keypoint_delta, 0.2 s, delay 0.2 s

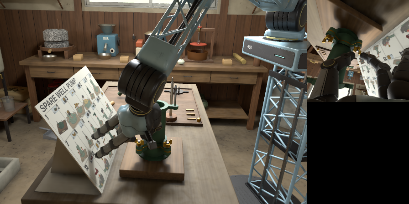R -39 390 684, -7 80 59, -94 14 -30, 14, tips 0 -20 176, 30 125 157, 0 17 178, -30 123 158. Base. Camera 1392, 1 37 93, 100 -2 0

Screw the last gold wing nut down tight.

R494508511520513479517510489t500500500i500499500m500500500r500503498 B500500500
